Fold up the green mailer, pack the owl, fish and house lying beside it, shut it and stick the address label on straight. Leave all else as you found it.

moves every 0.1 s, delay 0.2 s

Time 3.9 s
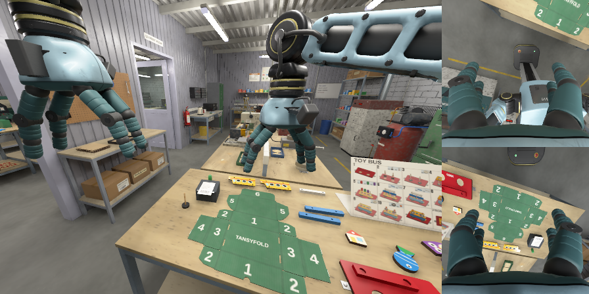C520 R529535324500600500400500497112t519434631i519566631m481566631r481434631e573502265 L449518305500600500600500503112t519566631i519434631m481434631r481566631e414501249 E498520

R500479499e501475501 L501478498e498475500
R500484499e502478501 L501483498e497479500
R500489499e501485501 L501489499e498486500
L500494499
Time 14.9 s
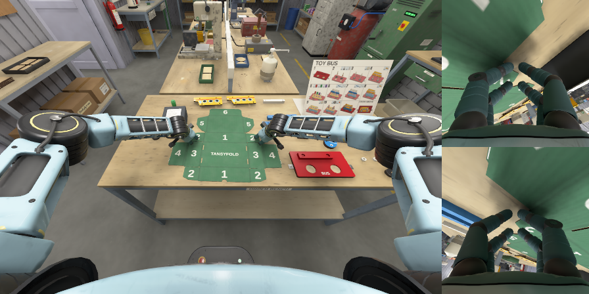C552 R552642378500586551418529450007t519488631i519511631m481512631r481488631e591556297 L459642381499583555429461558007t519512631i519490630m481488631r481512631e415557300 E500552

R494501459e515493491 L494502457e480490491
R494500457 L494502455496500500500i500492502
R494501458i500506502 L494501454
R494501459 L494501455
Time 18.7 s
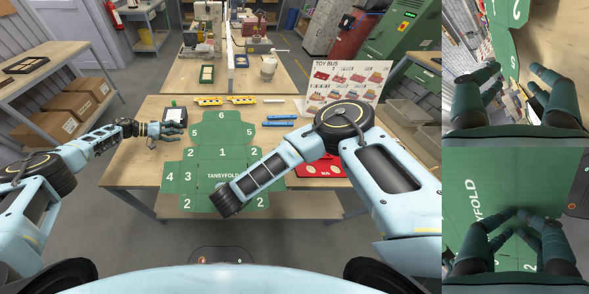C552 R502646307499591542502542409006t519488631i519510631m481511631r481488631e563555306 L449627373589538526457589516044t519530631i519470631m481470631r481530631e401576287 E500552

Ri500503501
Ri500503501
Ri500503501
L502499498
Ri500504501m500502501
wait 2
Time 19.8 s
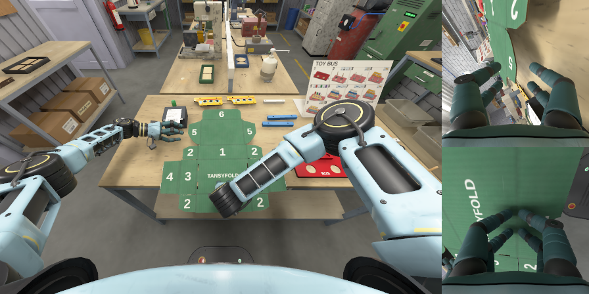C552 R502646307499591542502542409009t519488631i519513631m481512631r481488631e563555306 L452628373589538526457589516040t519527631i519472631m481472631r481528631e402576288 E500552

Rm500502500 L539506499t500496500i500505500m500505500r500495500
Ri500501501 L534502498t500496500i500505500m500505500r500495500
Rm500501500 L526500498t500496500i500505500m500505500r500495500
L518499499t500496500i500505500m500505500r500495500
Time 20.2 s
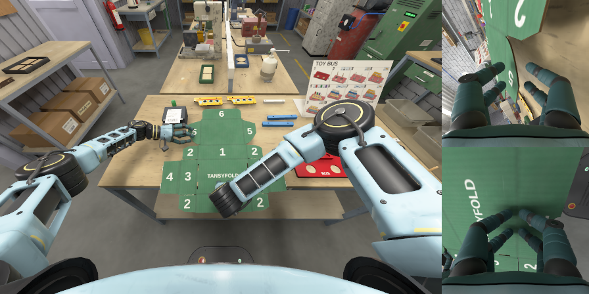C552 R502646307499591542501542409009t519488631i519513631m481513632r481488631e563555306 L463631373589539525457589513030t519523631i519477631m481477631r481523631e405578289 E500552

Rm500499500 L510499499t500496500i500505500m500505500r500495500
Lt500496500i500505500m500505500r500495500
Ri500501500 L502499499t500496500i500505500m500505500r500495500
Rm500499500 Lt500496500i500505500m500505500r500495500
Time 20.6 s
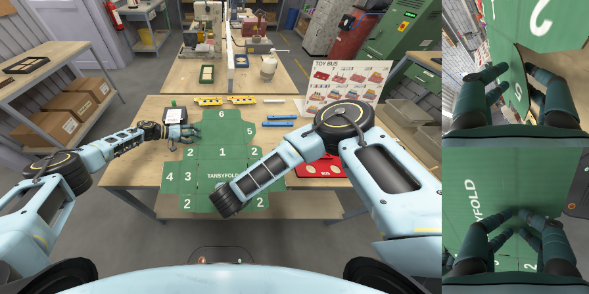C552 R502646307499591542501542409009t519488631i519513631m481513631r481488631e563555306 L470632373589539525457589513019t519517631i519483631m481483631r481516631e407579290 E500552

L501499499t500496500i500505500m500505500r500495500
Ri500500501 Lt500496500i500505500m500505500r500495500
Lt500496500i500505500m500505500r500495500
Lt500496500i500505500m500505500r500495500
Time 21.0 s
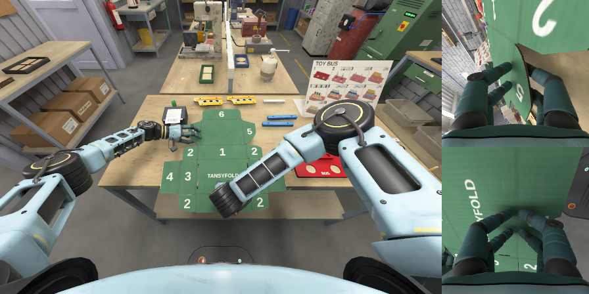C552 R502646307499591542501542409009t519488631i519513631m481513631r481488631e563555306 L471632373589539525457589513009t519513631i519488631m481488631r481512631e407579290 E500552

Lt500496500i500501500m500500499r500500499
Ri500500499 Lt500498499i500505498m500505498r500494498
Lt500492496i500515493m500515493r500485493
R501498501 Lt500487492i500524486m500524487r500477487
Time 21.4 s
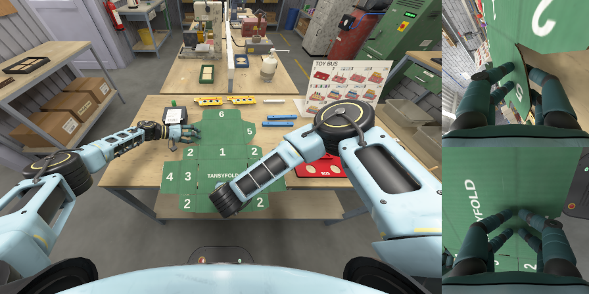C552 R502646307499591542501542409008t519488631i519513632m481512631r481488631e563555306 L470632373589539525457589514003t519509631i519491632m481490631r481509631e407579290 E500552

R501488505501500500500 Lt500485492i500525485m500525486r500475486
R500476512502500500500 Li500523486m500523486r500476486
R500470528504500500500
R500473543505500500500e510479498
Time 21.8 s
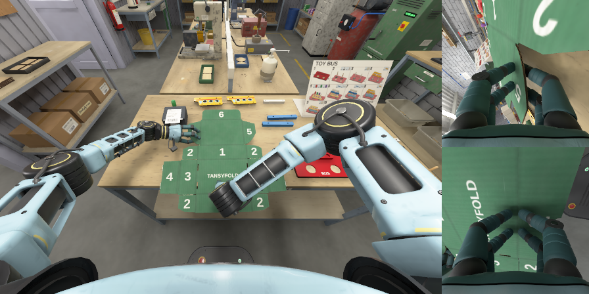C552 R502645308499591542501542409008t519488631i519512631m481512631r481488631e563554306 L470632373589539525457589513000t519508630i519494630m481493630r481507631e407579290 E500552

R500486550506500500500e506487499 L501499497505500501500m500522487e497500498
R499499547506500500500e501497500 L501499496511500501500
R500510532e497506501 L501499494515500501500
R500517516 L500500493517500500500
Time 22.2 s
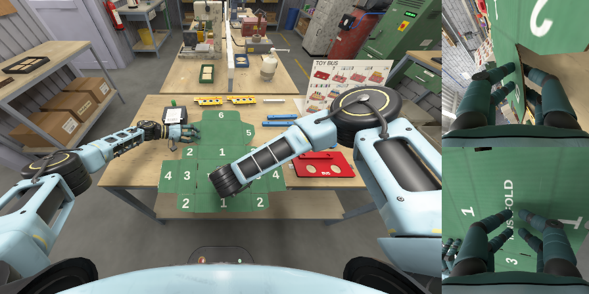C552 R502636323500588547501547412008t519488631i519512631m481512631r481488631e566547305 L470631372588539526457589516000t519507630i519493630m481493630r481507631e405578289 E500552

R501518505 L500500493517500500500
R501516500 L501500494516500500500
R501512499 L501499496511500500500
R501510500i500501501
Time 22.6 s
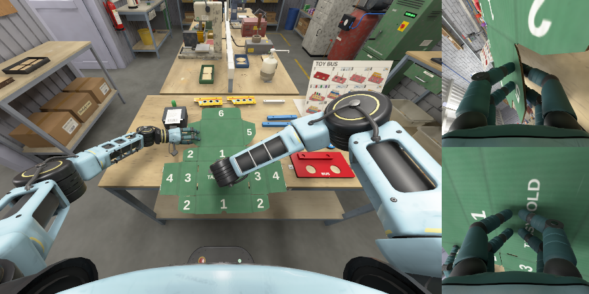C552 R501642329499587550501550413007t519488631i519512630m481511631r481488631e565551305 L470632371588533534456584533000t519507630i519493630m481494630r481507631e402582285 E500552

Ri500503502m500504502
Rm500506502
Ri500506503m500507503
Ri500507504m500508503
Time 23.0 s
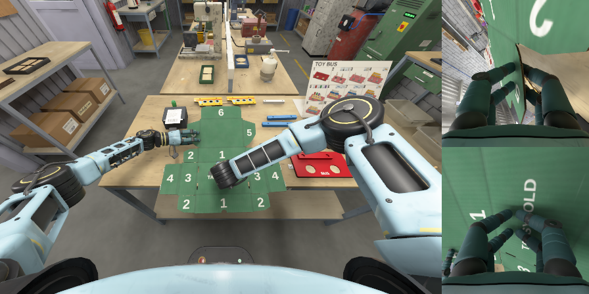C552 R501644329499587550502550413004t519488631i519508629m481507629r481488631e564553306 L470632371588530536456581539000t519508630i519494630m481493630r481507631e402583284 E500552

Ri500508504m500509503
Ri500509504m500510504
Ri500509504m500511504
Ri500510504m500511504
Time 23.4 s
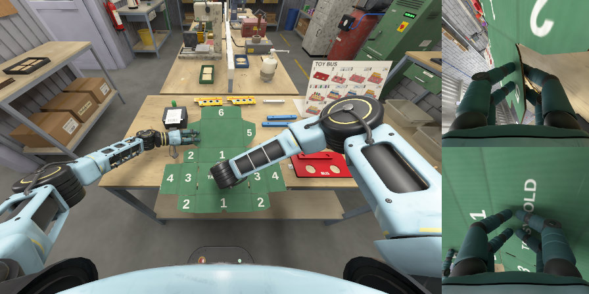C552 R501644329500587550501550413004t519488631i519508629m481508629r481488631e564553306 L470632371588530536457581539000t519508630i519494630m481493630r481507631e402583284 E500552

Ri500511505m500512504 L500499500
Rm500513504
Ri500512505
Rm500513504
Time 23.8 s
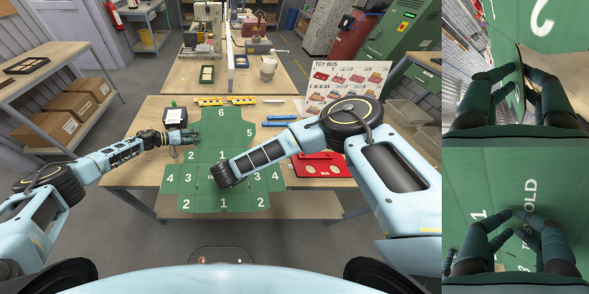C552 R501644330500587550501550413005t519488631i519509630m481509630r481488631e564552306 L470632371588530536457581539000t519508630i519494630m481493630r481507631e402583284 E500552

Ri500513504m500513504
Rm500514504
Ri500513504 L500496498503500500500
Ri500514504m500514504 L500491493509501499500
Rm500515504 L500484485519502497500
Ri500514504 L500477477530504495500
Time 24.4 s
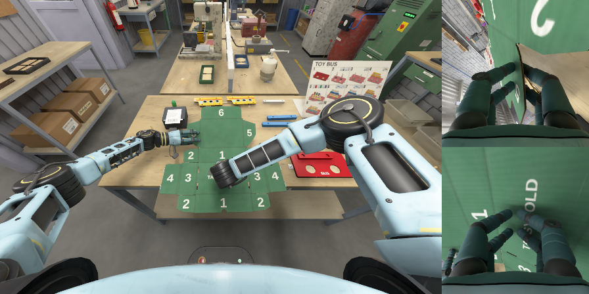C552 R501643330500587550501550413006t519488631i519510631m481510630r481488631e564552306 L470632370588529536457580541000t519508630i519494630m481493630r481507631e401584283 E500552

Ri500514504 L500473471537506494500
Rm500514504 L501475468538508494500
Ri500514504 L501478468537509495500
Rm500514504 L501482468536510495500
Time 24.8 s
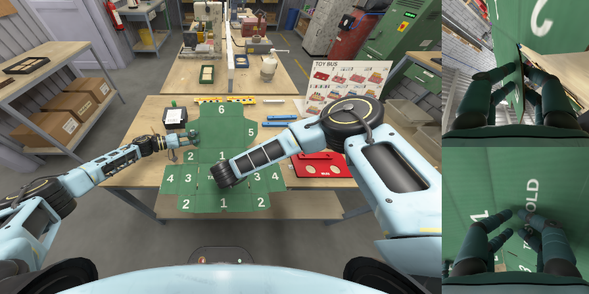C552 R501644330500587550501550413007t519488631i519511631m481512631r481488631e565552306 L470624363591511539463563568000t519508630i519494630m481493630r481507630e396589273 E500552

L502486467536511496500
L502490466536512497500
L502494465535512499500
Rm500514504 L502497465535512500500
